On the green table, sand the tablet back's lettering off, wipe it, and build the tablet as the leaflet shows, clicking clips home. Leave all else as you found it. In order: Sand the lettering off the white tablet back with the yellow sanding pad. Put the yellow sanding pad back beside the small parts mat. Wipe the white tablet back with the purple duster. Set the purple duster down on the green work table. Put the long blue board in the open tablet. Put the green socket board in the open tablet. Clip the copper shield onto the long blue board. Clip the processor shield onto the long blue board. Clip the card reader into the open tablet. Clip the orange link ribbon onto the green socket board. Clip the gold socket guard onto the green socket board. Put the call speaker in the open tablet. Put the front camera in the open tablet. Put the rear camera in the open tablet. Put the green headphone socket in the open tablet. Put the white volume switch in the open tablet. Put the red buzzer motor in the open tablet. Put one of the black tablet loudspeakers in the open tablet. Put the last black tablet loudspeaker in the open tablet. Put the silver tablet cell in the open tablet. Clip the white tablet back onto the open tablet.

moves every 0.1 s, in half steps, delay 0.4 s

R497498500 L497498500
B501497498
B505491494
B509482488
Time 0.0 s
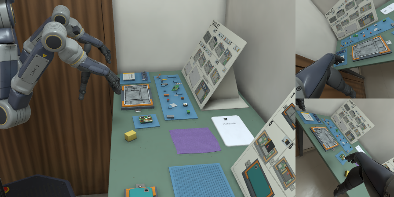C526 R459607474500600500588500547096t515488623i521606624m504606625r487607622l472604602e390615459 L443609554500600500412500453096t515512623i521394624m504394625r487393622l472396602e362609548

R503502497 L503502497 B514472481
B518463475
B521456470
B523450466
B525446463
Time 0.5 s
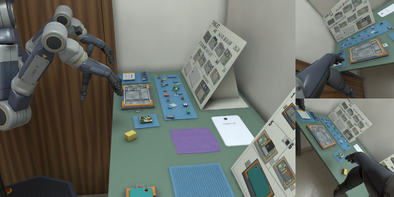C526 R462606468500600500589500545096t515488623i521606624m504606625r487607622l472604602e393615455 L448608548500600500411500455096t515512623i521394624m504394625r487393622l472396602e366609545

B527442461
L497498500 B528439459
B528438459
B528440459
B527442461
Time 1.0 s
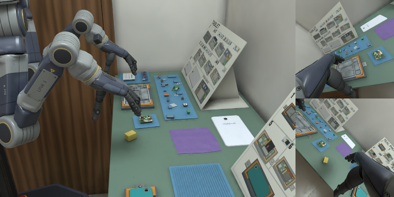C526 R479607435500600500594500534096t515488623i521606624m504606625r487607622l472604602e407615433 L475609516500600500406500466096t515512623i521394624m504394625r487393622l472396602e391609525

B525446463
B523451467
B520458471
B517465476
B513473481
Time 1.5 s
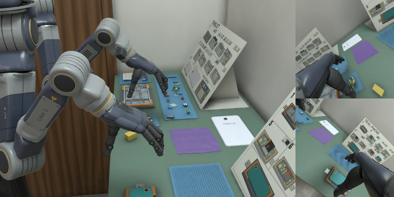C526 R493607392500600500598500519096t515488623i521606624m504606625r487607622l472604602e421615401 L501609472500600500402500481096t515512623i521394624m504394625r487393622l472396602e420609495

B509482488
B504492494
hold
hold
hold
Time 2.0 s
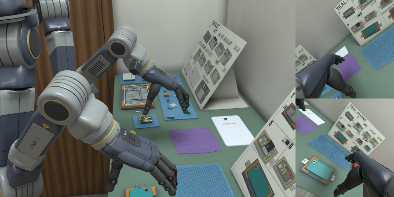C526 R498607365500600500600500509096t515488623i521606624m504606625r487607622l472604602e428615379 L514609444500600500400500491096t515512623i521394624m504394625r487393622l472396602e436609472

hold
hold
hold
hold
hold
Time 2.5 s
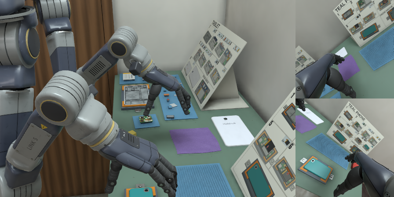C526 R497607364500600500600500509096t515488623i521606624m504606625r487607622l472604602e428615377 L514609444500600500400500491096t515512623i521394624m504394625r487393622l472396602e437609470

hold
hold
hold
Li501500500r500513502l500503502
Li502500500m501500500r500540494l502524507
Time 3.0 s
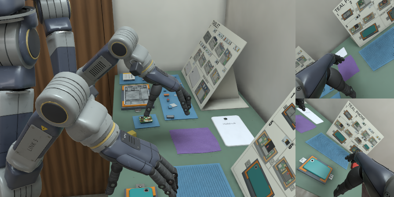C526 R497607364500600500600500509096t515488623i521606624m504606625r487607622l472604602e428615376 L514609443500600500400500491096t515512623i521394624m504394625r487393622l472396602e437609470

Li502500500m502500500r502561468l506556494
Lr503550450l507560465
Lr502524457l504537454
Lr501505479l501508467
Ll500499486
Lt500499501i501503501m500502500r500499494l501499495
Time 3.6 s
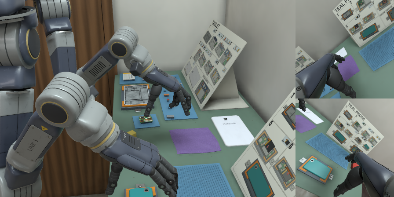C526 R498607364500600500600500509096t515488623i521606624m504606625r487607622l472604602e428615376 L514609443500600500400500491096t515512623i523395624m505394625r488449603l476440605e437609470

R508500519500496500500 L482506510500492500500t500490501i500513501m500510500r500499495
R523504543498492501500 L459518523500480500500t500488501i500515501m500512500
R539508569498486501500 L433532538499466498500t500485501i500511500m500512500
R551510590498482501500 L413542549499456498500t500487500i500510500m500512500
R559512602498480501500 L404546553502450499500t500487500i500511500m500512500
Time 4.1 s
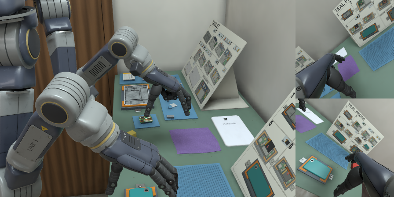C526 R498607364500600500600500509096t515488623i521606624m504606625r487607622l472604602e428615376 L514609443500600500400500490096t515511623i524396625m506395625r490460568l479461561e437609470

R560512604498478501500 L403546552503450500500t500488500i500511500m500512500
R554512593498480501500e550484466 L422538541500460500500t500495500i500504500m500505500
R548510580497484500500e551482471 L448524528500472500500t500497500i500503500m500505500e477506532
R543508574498486501500 L464516519501480502500i500502500m500502500e471500509
R548510583500484500500 L476510512t501486498i500509499m500508498r500500498l500500498e476498499
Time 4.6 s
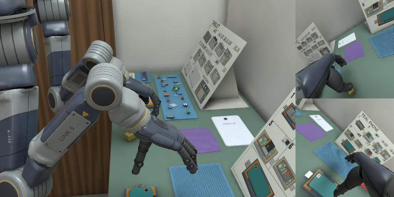C526 R511610386498600499597503524096t515488623i521606624m504606625r487607622l472604602e434614374 L493619454501600500411501455058t515490624i523418626m506416625r490460566l479461560e426616484

R555512595500480500500 L489504506501496502500t500498500i500502500m500501500r500500499l500500499
R561512602498478501500 Li500498500r500500501
R563512604498480501500 Lt499506501r500500501l500500501
R560512604500480500500
R560512604500478500500
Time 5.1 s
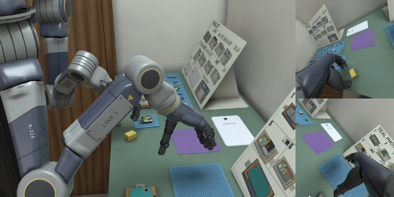C526 R524613409496600496592505540096t515488623i521606624m504606625r487607622l472604602e450609367 L482625460501600501421502438038t516479624i523427625m506425624r490460565l479461559e419618493

R562512597498476501500e580454537
R563514588498474501500e573452541
R567524553498462501500
R572532515497450503500
R574534488497444505500
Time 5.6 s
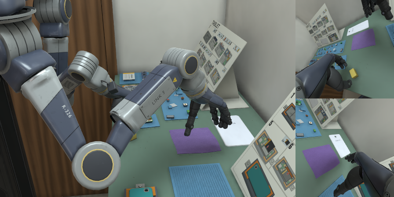C526 R541617437494600493581509558096t515488623i521606624m504606625r487607622l472604602e474599372 L482625460501600501422502438046t515483625i523423625m506422625r490460566l479461560e419618492

R569534479497444505500
R560530479498450504500
R547524482497460503500
R531516487498472501500
hold
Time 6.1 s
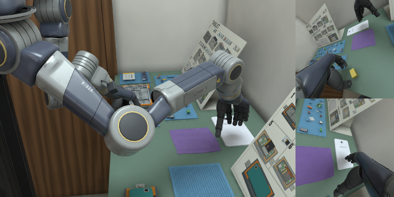C526 R560625445494599486549515586096t515488623i521606624m504606625r487607622l472604602e491586382 L482625460501600501422502438046t515483625i523423625m506422625r490460566l479461560e419617493

hold
hold
hold
hold
hold
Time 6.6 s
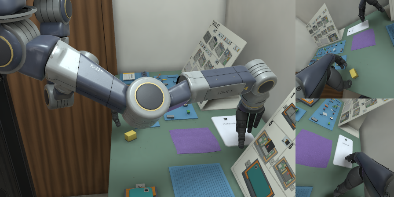C526 R570630442495598483525517595096t515488623i521606624m504606625r487607622l472604602e499575392 L482625460501600501422501438046t515483625i523423625m506422625r490460566l479461560e419617493

hold
R496498501
hold
R497498500
hold
L498502501
L505520503
L511540504e510506531
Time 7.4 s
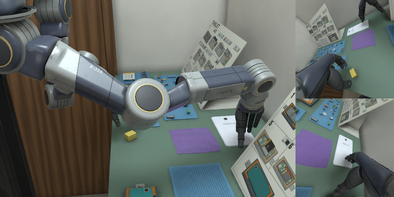C526 R569630442495599483525517595096t515488623i521606624m504606625r487607622l472604602e499576392 L482625460501600501422501438046t515483625i523423625m506422625r490460566l479461560e419617493

L511548504e512506534
L508546504e506502529
L504540502e502500524
L500532500
L498518501
hold
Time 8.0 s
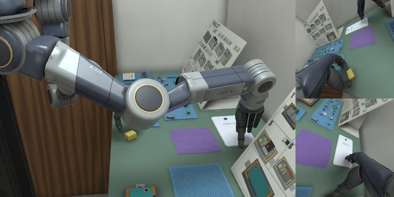C526 R569630442495599483525517595096t515488623i521606624m504606625r487607622l472604602e499576392 L484632461501600501422502438046t515483625i523423625m506422625r490460566l479461560e420618498

L498500501
hold
Lt500495500i500503500m500503500
Lt500493500i500505500m500505500
Li500505500
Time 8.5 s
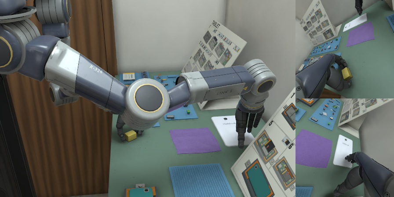C526 R569630442495599483525517595096t515488623i521606624m504606625r487607622l472604602e499576392 L485639461501600501422501438046t515483625i523423625m506422625r490460566l479461560e420618502

Lt500495500i500505500m500505500
Lt500495500i500505500m500505500
Li500505500m500505500
Lt500495498i500503499m500502499
L497500500t502479494i499509498m500508497r500500498l500500498
Lt504466487i498516495m500515494r500500497l501500497
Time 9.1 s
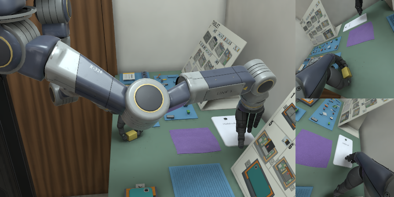C526 R569630442495599483525517595096t515488623i521606624m504606625r487607622l472604602e499576392 L485639461501600501422501438033t515476625i523429626m506429625r490460566l479461560e420618502

Lt504462484i498519494m500518493r500500497
R497500500 Lt504463484i498520493m499519492r500500497l501499497
R497514503 Lr500500497
R498530504 Lr500500497l500500498
R498532504 Li497520494r500500497l500500498
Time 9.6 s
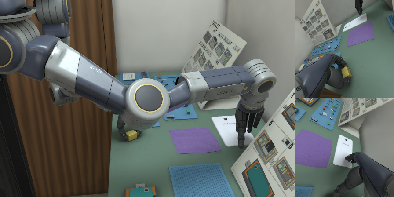C526 R569630442495599483525517595096t515488623i521606624m504606625r487607622l472604602e499576392 L485639461501600501422501438028t515473624i524430625m506430625r490460564l479461557e420618502

R498526501 L498496501
R499522496 L498478501r500499497l500499498
R498520494 L500458500
R496522493 L507452502
L522458505500504500500r500499499l500499498
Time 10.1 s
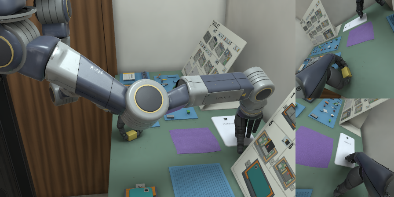C526 R569636442495598483525517595096t515488623i521606624m504606625r487607622l472604602e499577393 L485639461501600501422501438028t515473624i523431625m506430625r490460560l479460554e420618502

R496518495494500502500 L554474512500510500500
Rm498501502 L586488519500516500500
L603496524500518500500r499499499
L610500526500520500500
Rm497502502 L613500526499522498500
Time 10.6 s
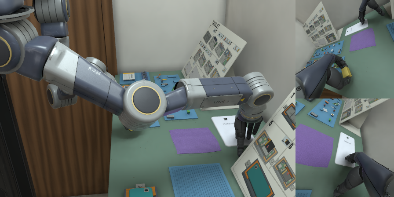C526 R570637442497599486525514596096t515488623i521606624m505606624r487607622l472604602e498578394 L488629462501600501420501440028t515473624i523430625m505430625r490459557l478459551e421618496

L611500525499522498500
L611500525500520497500
L611500525500520497500
L613500526499522498500
Rm496503501 L613500526499522498500e578464472
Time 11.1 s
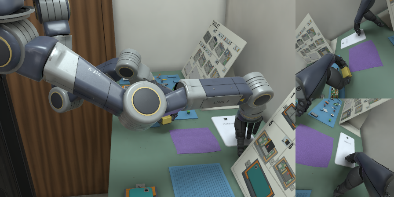C526 R570637442498599487525514596096t515488623i521606624m505605625r487607622l472604602e498578393 L517628468500600501411500455028t515473624i523430625m505430625r490458556l478458551e429615484

L611500525500520497500
Rm496503500 L613500523499520496500
Rm496504500 L611500525497522497500
L606502524499520498500
L579510517500514497500
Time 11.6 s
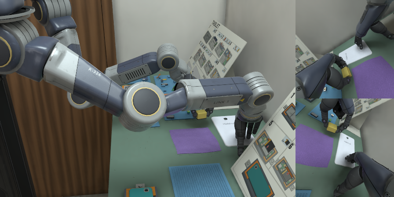C526 R570637442498599487524513596096t515488623i521606624m505605626r487607622l472604602e498578393 L547628476500600501404500473028t515473624i523430625m505430625r490458556l478458551e448608474

L549522509500510497500
L523534502
Rm496504500 L508538501
L500528500
Rm496504500
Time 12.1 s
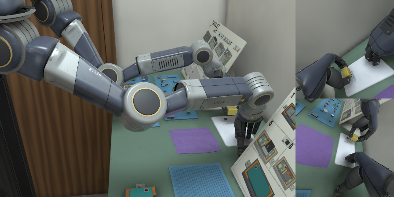C526 R570637442497599487524514596096t515488623i521606624m505605625r487607622l472604602e498578393 L573629481500600500401501489028t515473624i523430625m505430625r490458556l478458551e470595476

hold
Rm496505501 L500500500
hold
hold
hold
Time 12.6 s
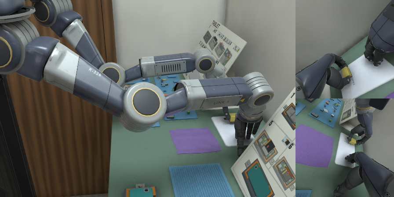C526 R570637442497599487524514596096t515488623i521606624m504606625r487607622l472604602e498578393 L575635482501600500400501491028t515473624i523430625m505430625r490458556l478458551e471595478

L503502500
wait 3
L501506502
Rm495506500 L501512502
L500516503
L500516500
L500512500
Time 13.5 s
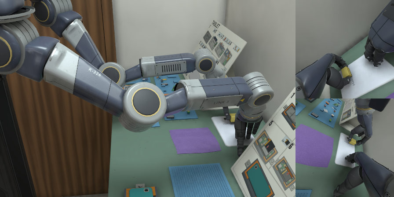C526 R570637442497599487524514596096t515488623i521606624m504606625r487607622l472604602e498578393 L575635481501600500400501491028t515473624i523430625m505430625r490458556l478458551e471595478

Rm498503500 L500510497
L501510479
Rm499502501 L502510467
Rm500502501 L497510513
Rm500502501 L492510556e497508513
